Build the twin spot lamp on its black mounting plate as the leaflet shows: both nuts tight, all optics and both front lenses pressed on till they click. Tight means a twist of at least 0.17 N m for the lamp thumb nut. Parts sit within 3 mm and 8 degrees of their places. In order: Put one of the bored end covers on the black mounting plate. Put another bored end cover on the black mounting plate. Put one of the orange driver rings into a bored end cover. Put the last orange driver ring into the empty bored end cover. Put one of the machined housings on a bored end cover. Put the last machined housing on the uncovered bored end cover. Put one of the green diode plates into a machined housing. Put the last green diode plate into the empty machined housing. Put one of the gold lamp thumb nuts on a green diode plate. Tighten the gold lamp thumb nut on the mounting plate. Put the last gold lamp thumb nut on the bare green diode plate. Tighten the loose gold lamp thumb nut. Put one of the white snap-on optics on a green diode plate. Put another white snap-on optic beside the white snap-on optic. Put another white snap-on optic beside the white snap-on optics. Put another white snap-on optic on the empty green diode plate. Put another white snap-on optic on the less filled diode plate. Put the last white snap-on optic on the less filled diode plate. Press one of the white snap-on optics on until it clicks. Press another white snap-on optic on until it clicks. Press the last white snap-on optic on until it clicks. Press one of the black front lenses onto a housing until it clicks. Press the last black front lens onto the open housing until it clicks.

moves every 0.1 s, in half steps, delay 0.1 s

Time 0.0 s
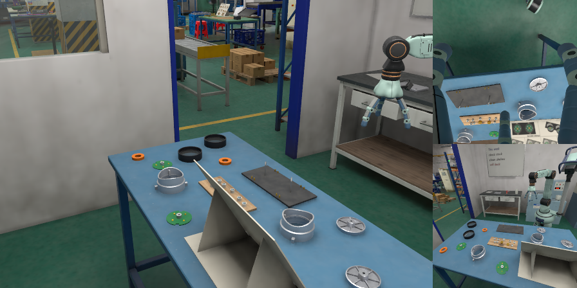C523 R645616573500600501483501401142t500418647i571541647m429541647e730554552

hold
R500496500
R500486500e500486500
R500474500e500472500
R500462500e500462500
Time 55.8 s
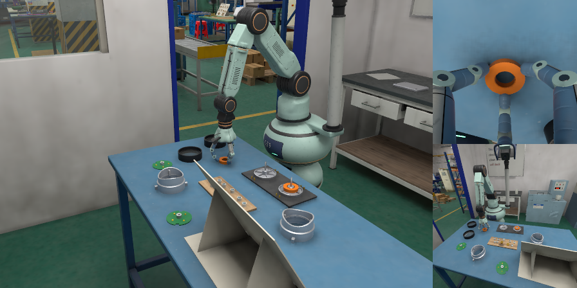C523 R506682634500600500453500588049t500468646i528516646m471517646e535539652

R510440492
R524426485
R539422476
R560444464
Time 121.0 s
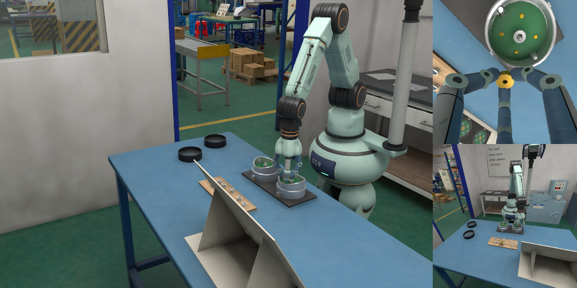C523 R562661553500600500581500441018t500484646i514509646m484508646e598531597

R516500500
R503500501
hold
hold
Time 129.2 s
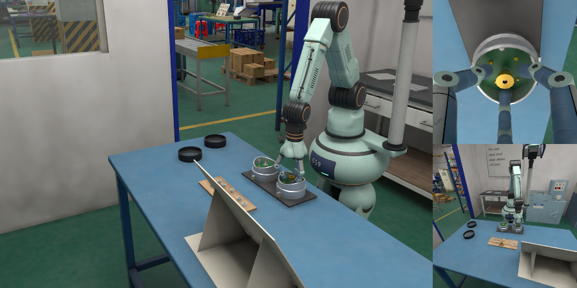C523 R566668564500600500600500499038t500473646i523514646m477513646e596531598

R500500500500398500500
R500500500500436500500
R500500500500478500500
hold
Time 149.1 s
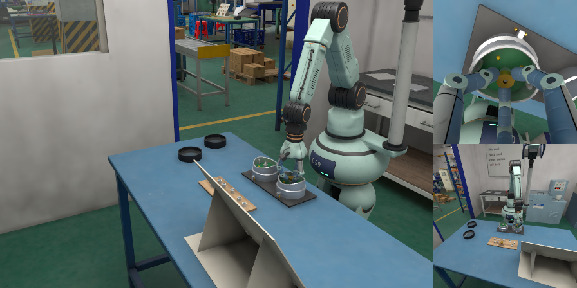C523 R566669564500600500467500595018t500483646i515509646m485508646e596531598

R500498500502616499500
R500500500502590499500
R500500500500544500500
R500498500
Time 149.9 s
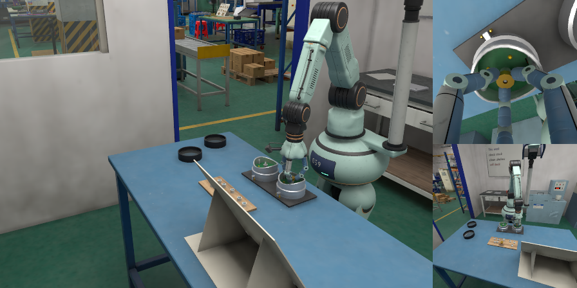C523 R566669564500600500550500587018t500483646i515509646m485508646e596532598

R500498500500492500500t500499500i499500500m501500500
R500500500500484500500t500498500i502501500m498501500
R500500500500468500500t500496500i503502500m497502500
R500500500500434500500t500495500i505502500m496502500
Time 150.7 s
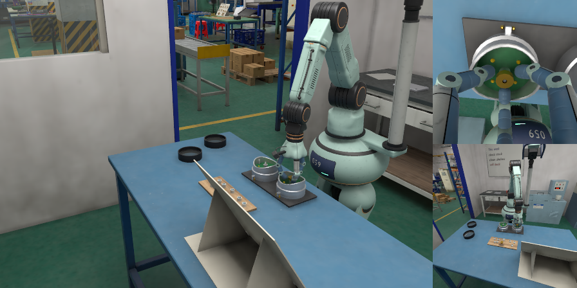C523 R566669564500600500479500598033t500475646i521512646m479512646e596531598

R500500500500382500500
R500500500500382500500
R500500500500382500500
R500500500500384500500
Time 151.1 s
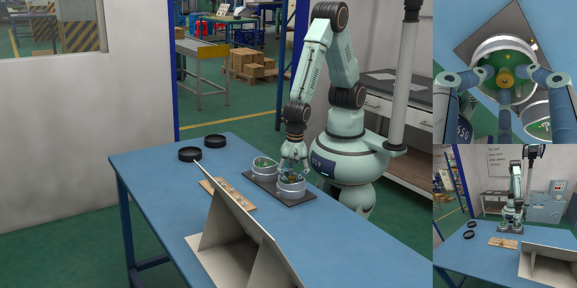C523 R566669564500600500411500546033t500475646i521512646m478512646e596531598

R500500500500382500500
R500500500499380498500
R500500500499384498500
R500500500500382500500
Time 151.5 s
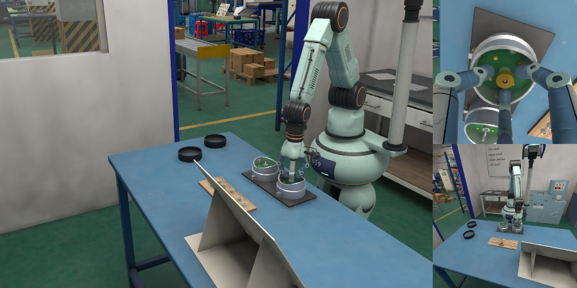C523 R566669564500600500408500460033t500475646i521512646m478512646e596531598

R500500500500382500500
R500500500500384500500
R500500500500382500500
R500500500500382500500
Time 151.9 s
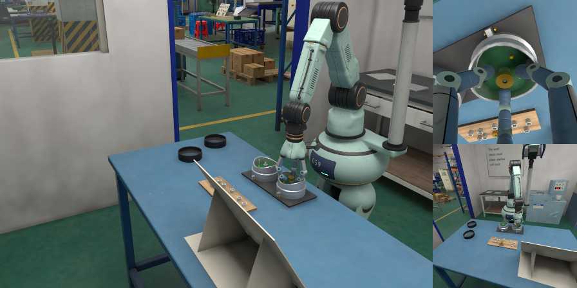C523 R566669564500600500473500404033t500475646i521512646m478512646e596531598

R500500500500382500500
R500500500498382501500
R500500500497380499500
R500500500500384500500
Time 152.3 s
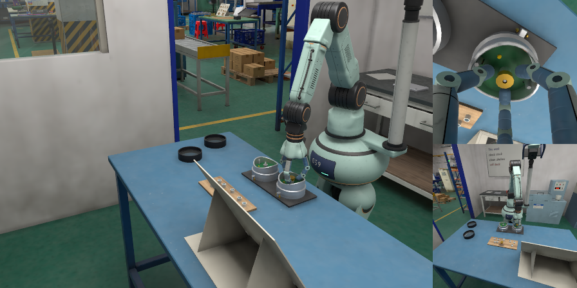C523 R566669564500600500558500418033t500475646i521512646m478512646e596531598

R500500500500382500500
R500500500500382500500
R500500500500382500500
R500500500500382500500
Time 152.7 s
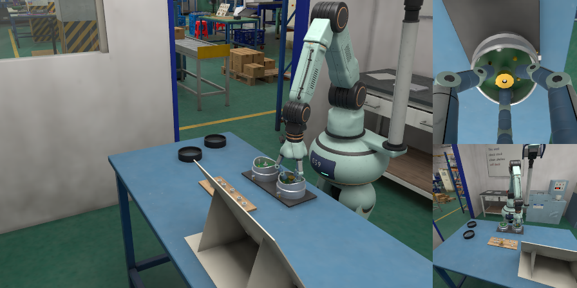C523 R566669564500600500600500493033t500475646i521512646m478512646e596531598

R500500500498388501500
R500500500498432501500
R500500500500476500500
hold
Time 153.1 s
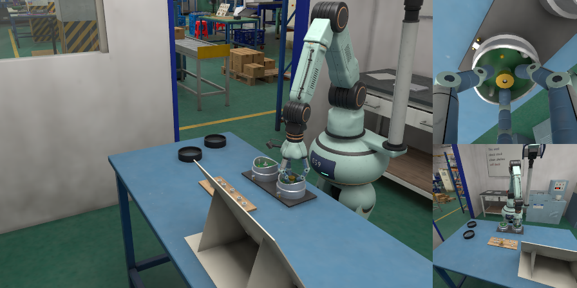C523 R566669564500600500579500561033t500475646i521512646m478512646e596531598

hold
Rt500504500i496498500m504498500
hold
Rt500504500
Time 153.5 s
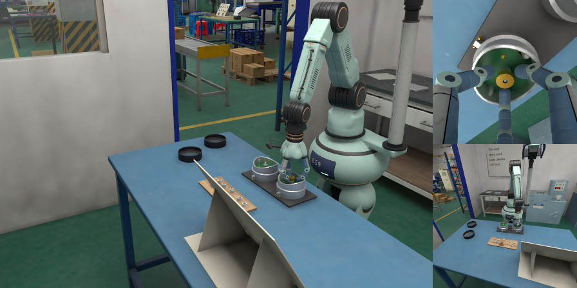C523 R566669564500600500578500563030t500477646i520511646m480512646e596531598

Rt500504500i496498500m504498500
Rt500504500i496498500m504498500
Rt500504500i496498500m504498500
Rt500501500i499499500m501499500
Rt500509495i488493493m512493493
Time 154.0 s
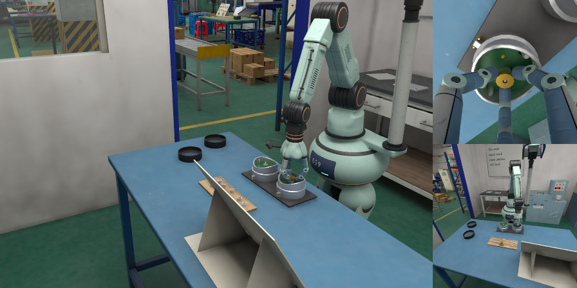C523 R566669564500600500578500563022t500481647i517510647m483510647e596531598

Rt500518490i477486485m523486485
Rt500525486i470482477m530483478
R500498500500504500500t500523487
R500498500500528500500i471484479m528484479
R500498500500556500500
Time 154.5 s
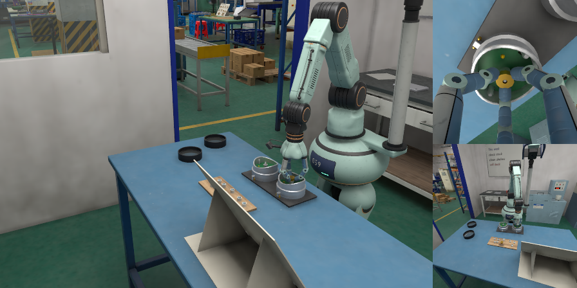C523 R566669564500600500580500560018t500483646i515508646m486509646e596531598

R500498500500582500500
R500498500500600500500
R500498500500608500500
R500498500500610500500
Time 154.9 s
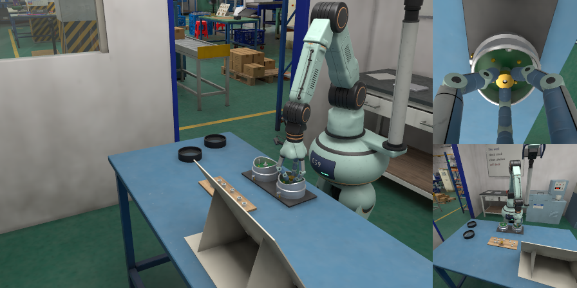C523 R566669564500600500600500500018t500483645i515509646m485509646e596531598

R500498500502610499500
R500498500502608499500
R500498500500610500500
R500498500500610500500
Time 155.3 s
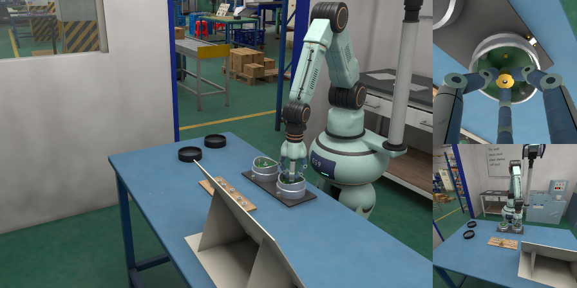C523 R566669564500600500568500426018t500483646i515509646m485509646e596532598

R500498500500610500500
R500498500500610500500
R500498500502608499500
R500498500502610499500
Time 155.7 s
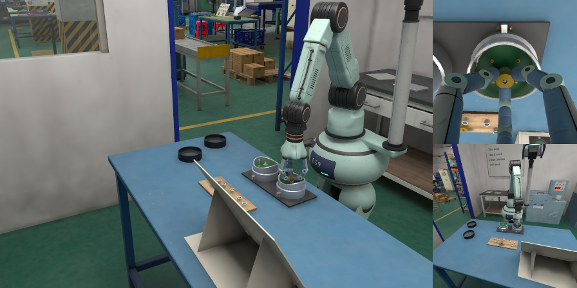C523 R566669564500600500492500400018t500483646i515509646m485509646e596531598

R500498500500612500500
R500498500500610500500
R500498500500608500500
R500498500500608500500
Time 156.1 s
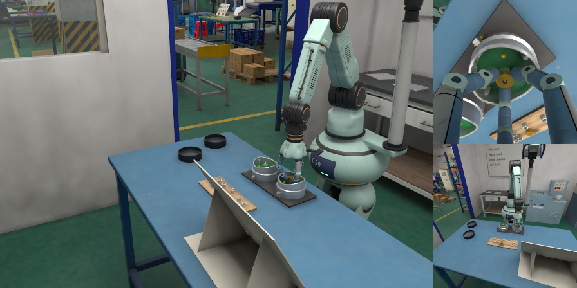C523 R566669564500600500421500439018t500483646i515509646m485509645e596532598

R500498500500610500500
R500498500500604500500
R500498500500566500500
R500498500500524500500t500520489i473486482m525485483
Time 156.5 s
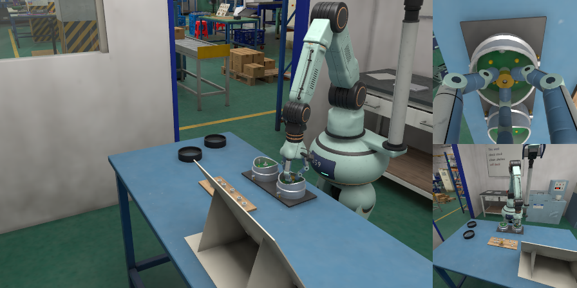C523 R566669564500600500401500513018t500483646i515508646m486509645e596532598

Rt500517491i477488485m520486486
Rt500519490i474487483m523485484
Rt500522488i472485480m526483481
Rt500523487i470485479m527483480
hold
R499496498
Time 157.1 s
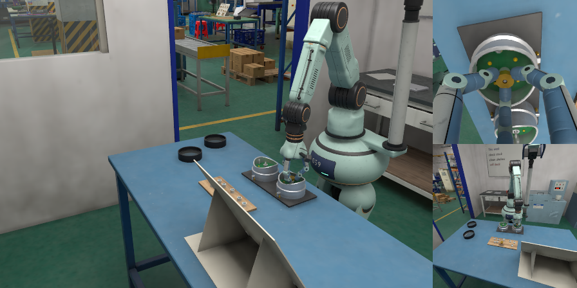C523 R566669564500600500401500514018t500483646i515508646m486509646e596532598

hold
hold
R500498500500524500500
R500498500500548500500
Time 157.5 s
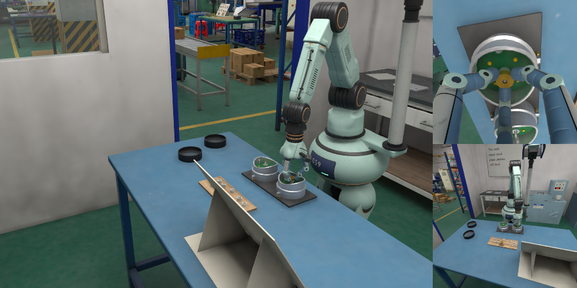C523 R566669564500600500401500514018t500483646i515508646m485509646e596532598

R500496500500558500500
R500496500500554500500
R500498500500534500500i470486479m526481480
hold
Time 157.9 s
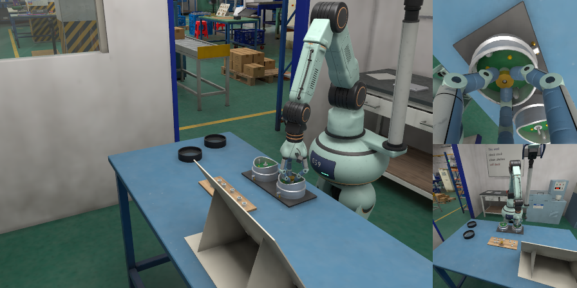C523 R566669564500600500413500550018t500483646i515507646m487511646e596531598

Rm525479480
hold
R499498498500502500500
R500498500500512500500
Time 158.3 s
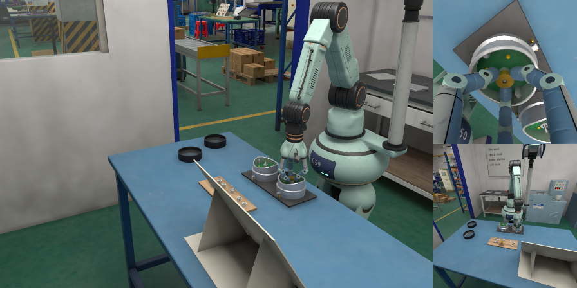C523 R566669564500600500416500554018t500483646i515507646m486509646e596531598

R500496500500522500500
R500498500500526500500i469488479
R499498498500524500500m525479480
R499496498500516500500
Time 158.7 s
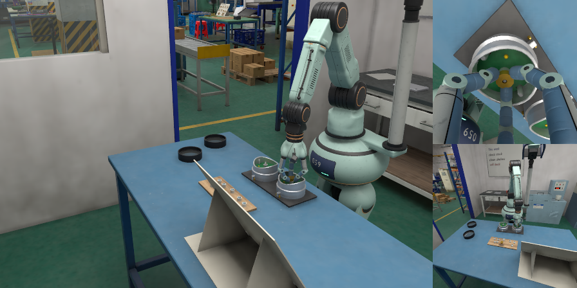C523 R566669564500600500424500565018t500483646i516506646m487510645e596531598

Ri469490479m524478480
R500498500
Ri468490479m524477479
R500498500500502500500
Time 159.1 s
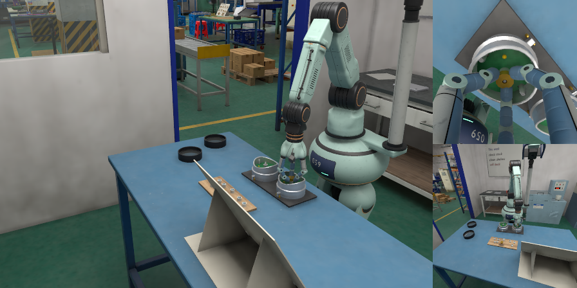C523 R566669564500600500428500570018t500483646i516506646m487510646e596531598

R500498500500512500500
R500498500500522500500
R500498500500526500500
R500498500500526500500t501523487i468491479m524476479
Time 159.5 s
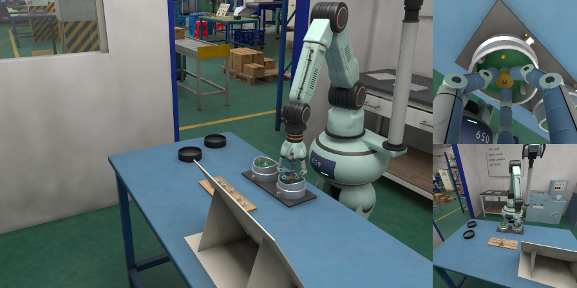C523 R566669564500600500434500575018t500483646i515507646m486510646e596531598

R500496500500518500500
hold
hold
R500498500500512500500
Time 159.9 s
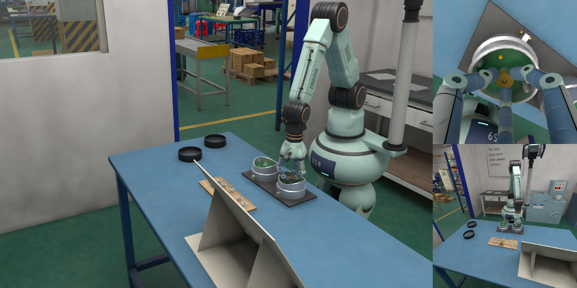C523 R566669564500600499444501583018t500483646i515507646m486510646e596531598

R500498500502522499500
R500498500502526499500
R500498500501526502500t501523487i468491479m523476479
R500498500501518502500
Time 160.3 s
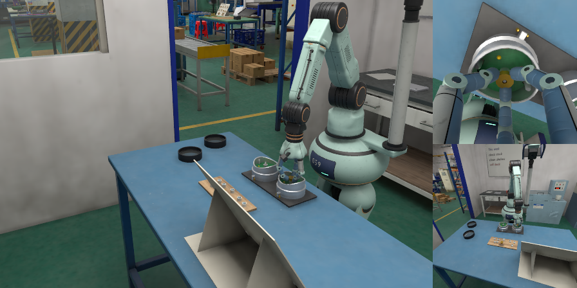C523 R566669564501600500454500589018t500483646i515507646m486509646e596532598

hold
hold
R500498500500512500500
R500498500500524500500
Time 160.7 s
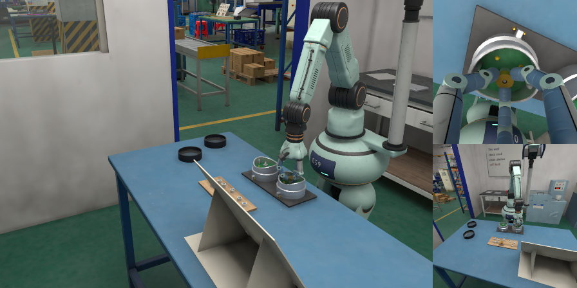C523 R566669564500600500461499592017t500483646i514508646m485508646e596532598

R500498500500528500500
R500498500500526500500
R500498500500518500500
hold
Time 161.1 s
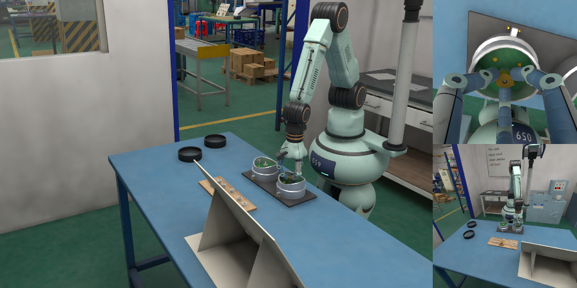C523 R566669564500600500477500597018t500483646i515508646m485508646e596532598

hold
R500498500500512500500
R500498500500524500500
R500498500500528500500
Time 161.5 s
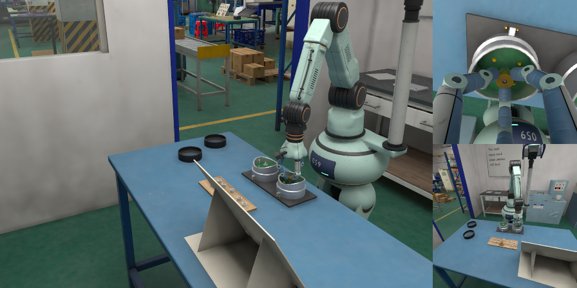C523 R566669564500600500483500598018t500483646i515508646m485508646e596532598

R500498500500528500500
R500498500500518500500
Rt501523487i467493479m523476479
hold
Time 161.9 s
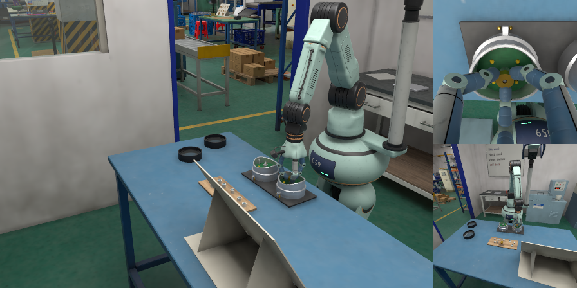C523 R566669564500600500499500600018t500483646i515507646m486509646e596532598

hold
Rt500512494i483494491m514489491
Rt500499500i500499500m501500500
Rt500498500i502501500m498501500
Rt500496500i503503500m496501500
Rt500494500i504505500m493501500
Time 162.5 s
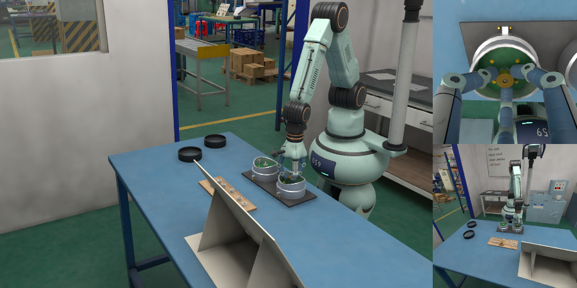C523 R566669564500600500500500600022t500481646i518507646m485512646e596531598

Rt500493500i505506500m492501500
Rt500496501i503504501m495501501
hold
hold
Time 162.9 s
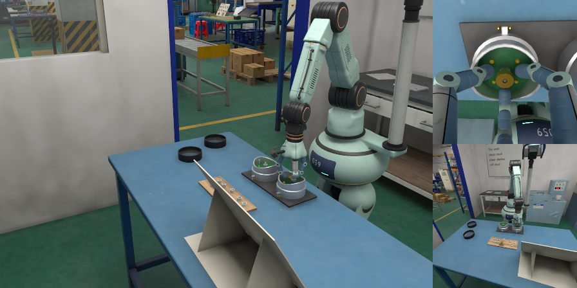C523 R566669564500600500500500600035t500474647i522513647m478513647e596531598

hold
R500496500
R500492500
R500486500
R500480500
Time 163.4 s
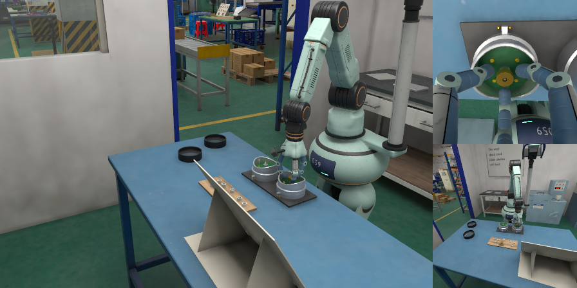C523 R566668564500600500500500600035t500475647i522513647m478513647e596531598

R486480496500486500500
R463484491500458500500
R445488487500440500500
R439490485500434500500
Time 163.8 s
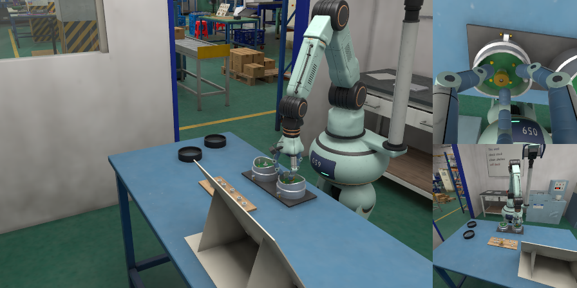C523 R561664563500600500480500598035t500475647i522513647m478513647e597530600

R439492485498432501500
R441494485498432501500
R441494480500432500500
R441498480500432500500
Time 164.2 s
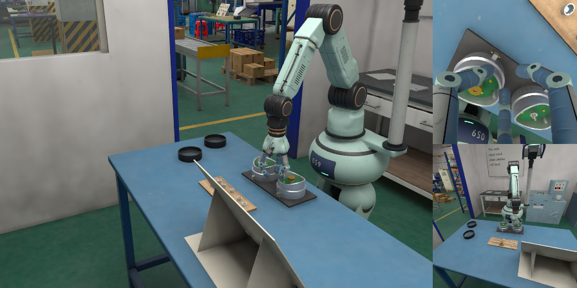C523 R548662560500600500435500576035t500475647i522513647m478513647e591533599

R440500483498432501500
R439500488498432501500
R439500497500434500500
R438500504500434500500
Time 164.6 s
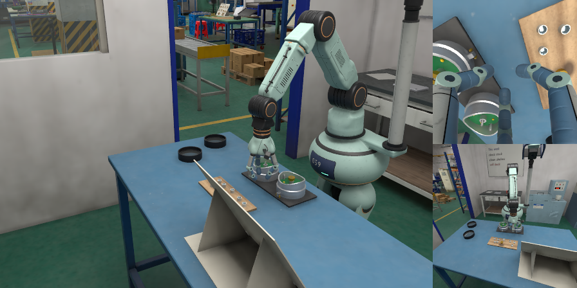C523 R535662556500600500406500534035t500475647i522513647m478513647e585538597

R438502512498432501500
R440504515498432501500
R441506517499430503500
R442512516499432503500
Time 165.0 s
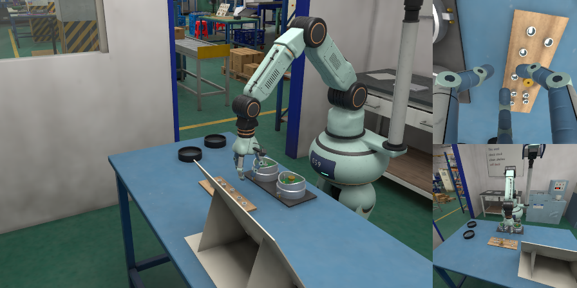C523 R521662559501600500401501484035t500475647i522513647m478513647e578543597

R443518513500432500500
R442522511500432500500
R447522511499436503500
R451522511499442503500
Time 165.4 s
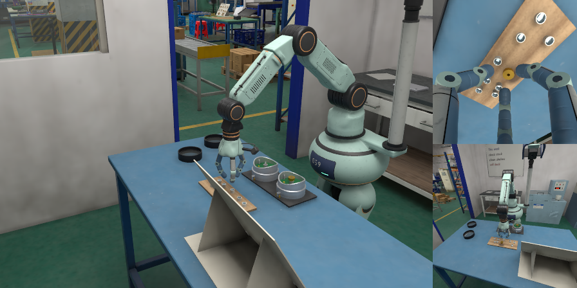C523 R509666562501600500422501438035t500475647i522513647m478513647e570550597

R465516508500458500500
R483508502500482500500
R497500499
hold
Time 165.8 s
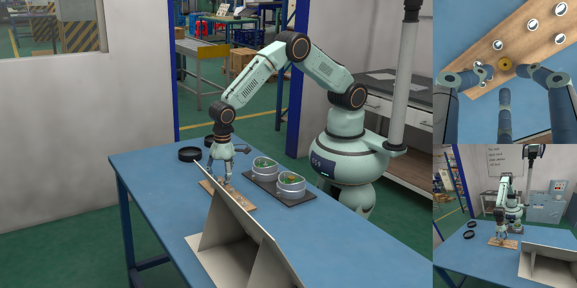C523 R503669564501600500439500420035t500475647i522513647m478513647e565556597

hold
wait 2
R500502500
hold
hold
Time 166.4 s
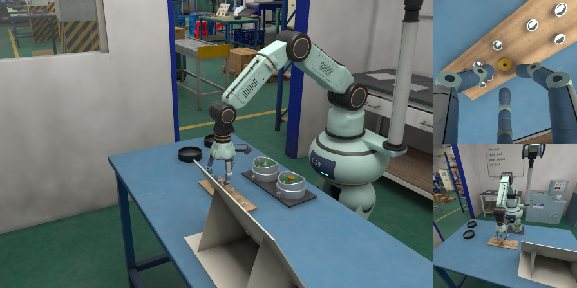C523 R503669563500600500439500421035t500475647i522513647m478513647e566556597

hold
R500522500
R500542500
R500548500
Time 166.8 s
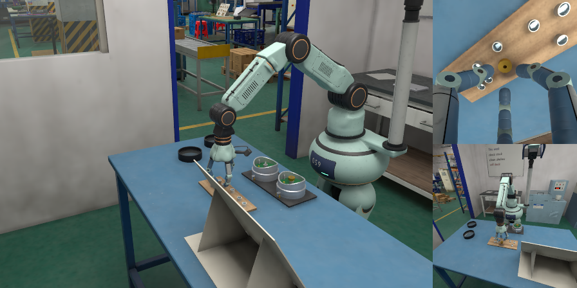C523 R503672564500600500439500421035t500475647i522513647m478513647e565557597

R500542500
R500534500
R500524500
R500514500
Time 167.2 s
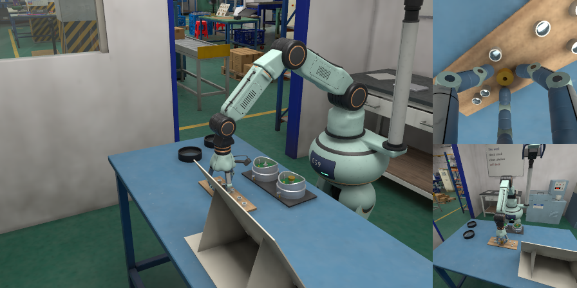C523 R503681563500600500439500421035t500475647i522513647m478513647e562562595

hold
hold
Rt500505500i495497500m504498500
hold
Rt500505500i495497500m505498500
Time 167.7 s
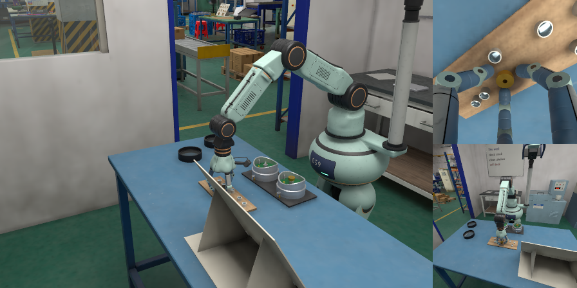C523 R503681563500600500439500421034t500475647i522512647m478512647e562563595

Rt500505500i495497500m505498500
Rt500505500i495497500m504498500
Rt500505500i495497500m504497500
Rt500504498i495497497m505497498
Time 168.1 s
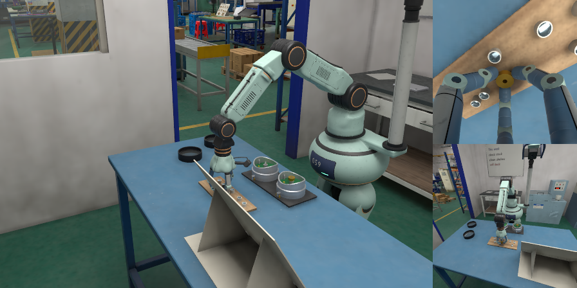C523 R503681563500600500439500421022t500482647i516509647m483510647e562562595

Rt500512494i485491491m515491492
Rt500519489i476486483m524486484
Rt500521488i474485482m526485482
R500494500
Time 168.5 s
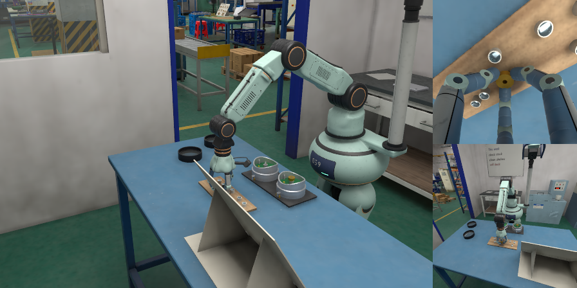C523 R503682564500600500439500421018t500484646i515508646m485509646e562563595

R500484500
R503464501500488500500
R506442503500470500500
R520428512500454500500
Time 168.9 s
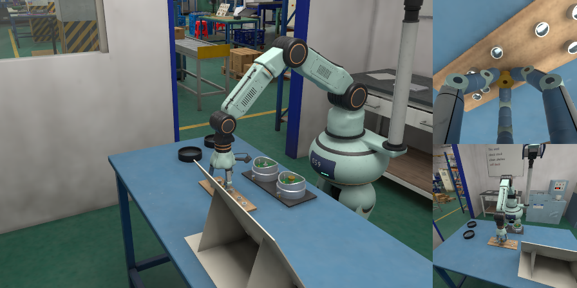C523 R503676564500600500445500417018t500484646i514508646m485509646e563560596

R537422525500442500500
R558440539500436500500
R577468549500434500500
R586488556500434500500
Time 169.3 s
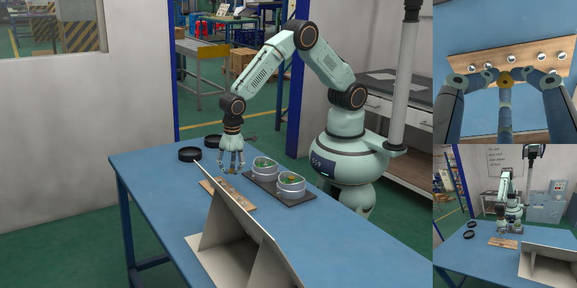C523 R513662570499600500486500401018t500484646i514508646m485509646e572546601

R588496556502434499500
R586500556502436499500
R578500550501442497500
R564500542501452497500
